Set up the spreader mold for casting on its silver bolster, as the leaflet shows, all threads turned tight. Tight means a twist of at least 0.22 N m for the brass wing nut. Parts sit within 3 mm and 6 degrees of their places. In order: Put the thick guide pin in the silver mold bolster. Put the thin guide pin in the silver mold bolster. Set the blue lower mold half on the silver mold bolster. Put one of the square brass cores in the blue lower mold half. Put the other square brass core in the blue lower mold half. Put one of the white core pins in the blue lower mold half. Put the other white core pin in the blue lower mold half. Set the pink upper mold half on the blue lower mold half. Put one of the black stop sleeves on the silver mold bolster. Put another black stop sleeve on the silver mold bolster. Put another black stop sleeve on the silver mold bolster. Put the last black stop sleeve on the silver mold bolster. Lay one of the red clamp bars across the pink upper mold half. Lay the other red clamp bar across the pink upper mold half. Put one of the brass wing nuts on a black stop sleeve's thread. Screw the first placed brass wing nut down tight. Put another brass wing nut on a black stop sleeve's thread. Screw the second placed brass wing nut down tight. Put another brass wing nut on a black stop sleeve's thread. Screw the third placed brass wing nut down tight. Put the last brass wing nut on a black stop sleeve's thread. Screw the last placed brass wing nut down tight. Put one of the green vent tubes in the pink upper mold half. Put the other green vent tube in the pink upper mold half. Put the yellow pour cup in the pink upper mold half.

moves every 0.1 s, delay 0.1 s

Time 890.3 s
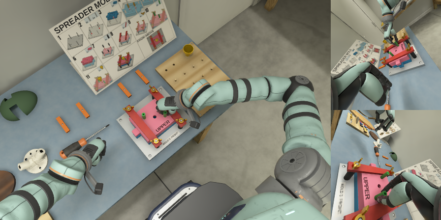C570 R498718328496600501401496517002t513529605i514549606m506538553e596681332 L450703289500600500468500405000t518463568i514460604m505463562e427603223

hold
R501498499t501507498i500493498
Rt500502499i500497499
R500498499t500499500i500501500
Rt500499500
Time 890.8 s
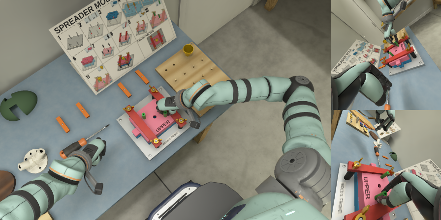C570 R498718328496600501401496517004t513527605i513549606m506538553e596681332 L450703289500600500468500405000t518463568i514460604m505463562e427603223

R500497499t500498500i500502500
R500495499t500498500i500502500
R500489499t500495500i500506500m500500501
R501483501t500491499i500510499m500499505
R505483513t500487499i500514499m500499504e504490504
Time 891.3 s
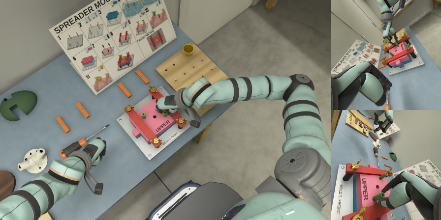C570 R498714328496600501402496517012t513522605i514556606m506538554e596679333 L450703289500600500468500405000t518463568i514460604m505463562e427603223

R509488527500500499500t500484499i500516499m500499506
R513497538t499487500i499513500m500499505
R515503545
R515507547500500499500t500496500m500500503
R515507547
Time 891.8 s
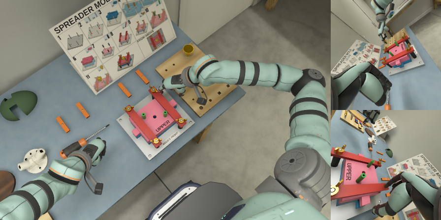C570 R504713350497600501401497516036t512506605i513573606m506536561e601673334 L450703289500600500468500405000t518463568i514460604m505463562e428603223

R515507547500500499500
R515506547
R515506547501501499500
R515506547
R515507546501500499500
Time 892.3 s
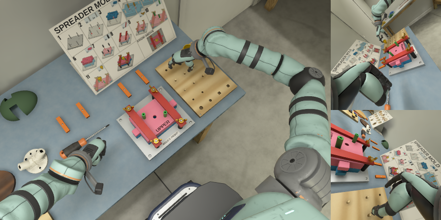C570 R513718376498600500401498517037t513505604i513573606m506537562e598673335 L450703289500600500468500405000t518463568i514460604m505463562e428603223

R515507546500500498500
R514507544
R512508540
R508511527
R504512512
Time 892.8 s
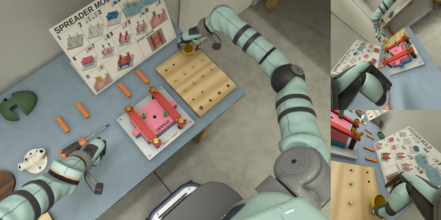C570 R520723399499600499401500517037t513505604i513573606m506537562e584674338 L450703289500600500468500405000t518463568i514460604m505463562e428603223

R502507503
hold
R500498498501500499500
hold
Rt500504500i500498500
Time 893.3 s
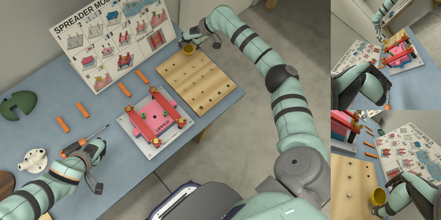C570 R520726400500600500401500517037t513505604i513573606m506537562e583675338 L450703289500600500468500405000t518463568i514460604m505463562e428603223

R499501499t500506500i500496500
R499504498i500496500
R499504498501500500500t500505500i500496500
R499503498t500504500i500496500
R500502498i500495500
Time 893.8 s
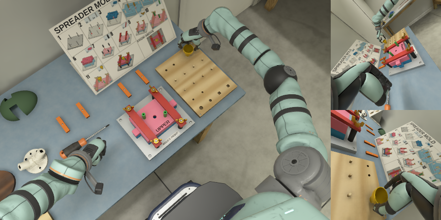C570 R520728400500600500401500517027t513512604i513567606m506537562e582676337 L450703289500600500468500405000t518463568i514460604m505463562e428603223

Rt500504500i500495500
Rt500504500i500494500
Rt499500500i500499500
Rt500504499i501495499m500500499
Rt500508499i501492499m500500497
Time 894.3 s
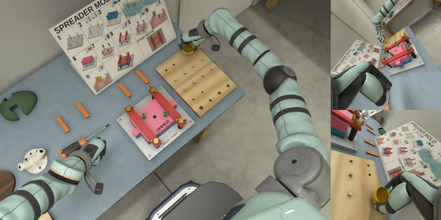C570 R520729400500600501401500517024t513514605i513563606m506537562e582676337 L450703289500600500468500405000t518463568i514460604m505463562e428603223

Rt501508499
R500496498t501509499i501492499m500500497
R500490498t501509499i501491499m500500497
R499483496
R494479485500502500500m500500497
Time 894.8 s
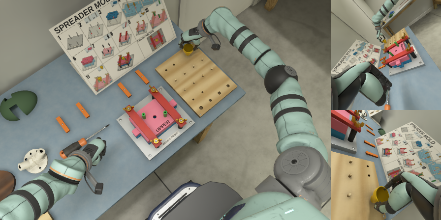C570 R520725400501600501401500517022t513515604i513562606m506537557e584675338 L450703289500600500468500405000t518463568i514460604m505463562e428603223

R488479473500504500500
R484481461500505500500
R481483453499506500500i500492498m500500498
R479484450499507501500
R478484450499506501500
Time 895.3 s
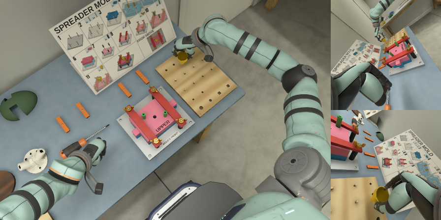C570 R511716379501600501404501527022t513515604i512562605m506537554e596671336 L450703289500600500468500405000t518463568i514460604m505463562e428603223

R478484450499506500500m500501498
R478484450499506500500
R479485450499506501500e492501502
R479484451500506501500e487504502
R479484452500507500500
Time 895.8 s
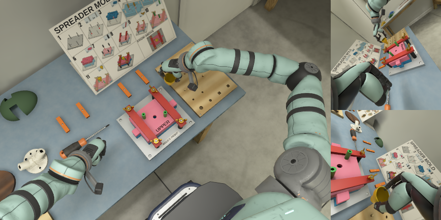C570 R499708353501600501408500538023t513515604i512562605m506538552e594670337 L450703289500600500468500405000t518463568i514460604m505463562e428603223

R480485452499507500500
R481489454499506500500
R482494458500505500500
R486502466500504500500
R490510475499503500500
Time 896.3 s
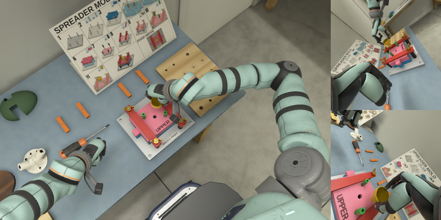C570 R490705330501600501412500548023t513515604i512562605m506538552e581672339 L450703289500600500468500405000t518463568i514460604m505463562e427603223

R495514486
R499514494
R500508498
hold
hold
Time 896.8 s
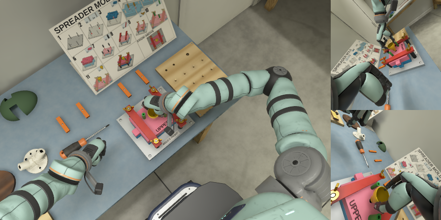C570 R488711327501600500413501549023t513515604i512562605m506538552e579677337 L450703289500600500468500405000t518463568i514460604m505463562e427603223

hold
R502499500
R502500501501500501500
R502500500
R501501499
R500502499
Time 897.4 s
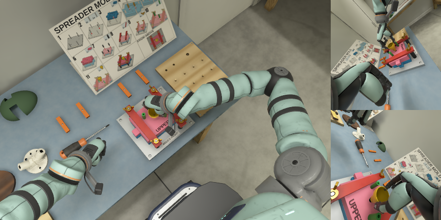C570 R489712327500600501413499549023t513515604i512562605m506538552e580677337 L450703289500600500468500405000t518463568i514460604m505463562e427603223

R500503499
R501505499
R501506499
R500503499
R500500499
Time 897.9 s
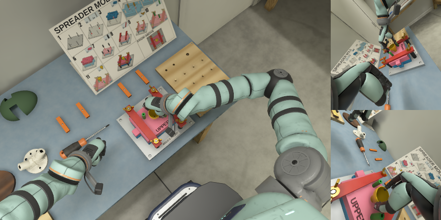C570 R488715327500600501413499549023t513515604i512562605m506538552e580679336 L450703289500600500468500405000t518463568i514460604m505463562e427603223

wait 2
Rt500505500i501496500
R501498499t500499500i500499500
Ri500501500
R500498499t500498500i500501500
R500497499t500498500i500502500
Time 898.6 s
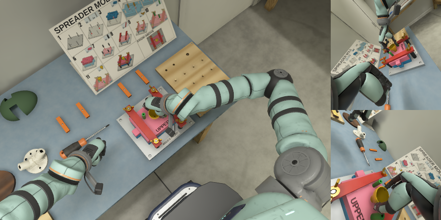C570 R489714327500600501413500549025t513513605i512564605m506538552e580679336 L450703289500600500468500405000t518463568i514460604m505463562e427603223

R500496499t500497500i500503500
R502490499t500493500i500509500m500499504
R505483502500498500500t500491500i500511500m500499505
R516483511500493500500t500493500m500500506
R529487520500488500500m500500505
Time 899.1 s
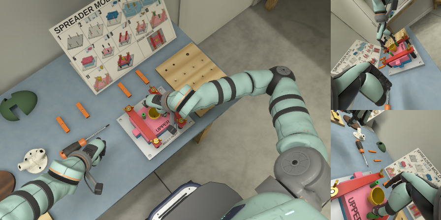C570 R492709329500600501411500545039t513504605i512575605m506537557e584674338 L450703289500600500468500405000t518463568i514460604m505463562e427603223

R536490524499485500500m500500505
R538492526499483500500
R538493527500483500500e541479491
R538493527500483500500e535480489
R537493526500483499500e530482489
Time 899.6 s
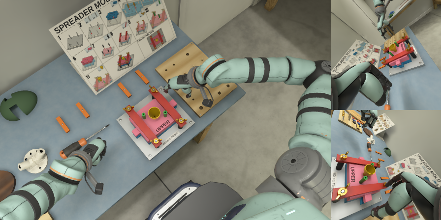C570 R512705344499600500401499516041t513503605i512576605m506537562e608662334 L451703289500600500468500405000t518463568i514460604m505463562e427603223

R537493526500483499500
R537494525500484499500
R535494524500485499500
R527498519500488499500
R517501511500491499500
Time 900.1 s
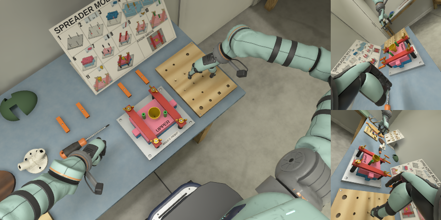C570 R530703358499600500401499488041t513503605i512576605m506537562e618655329 L451703289500600500468500405000t518463568i514460604m505463562e427603223

R508501505
hold
hold
hold
R501498498
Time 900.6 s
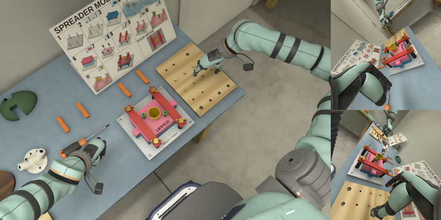C570 R532703359500600500401500484041t513503605i512576605m506537562e618656329 L450703289500600500468500405000t518463568i514460604m505463562e427603223

hold
hold
hold
hold
hold
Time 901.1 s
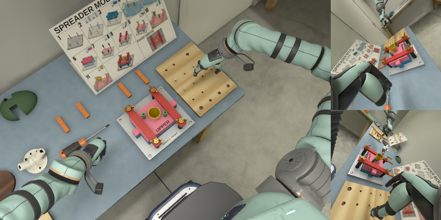C570 R533703359500600500401500484041t513503605i512576605m506537562e618656329 L450703289500600500468500405000t518463568i514460604m505463562e427603223

hold
hold
hold
hold
hold
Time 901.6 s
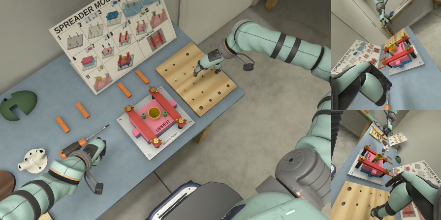C570 R533703359500600500401500484041t513503605i512576605m506537562e618656329 L450703289500600500468500405000t518463568i514460604m505463562e427603223

done
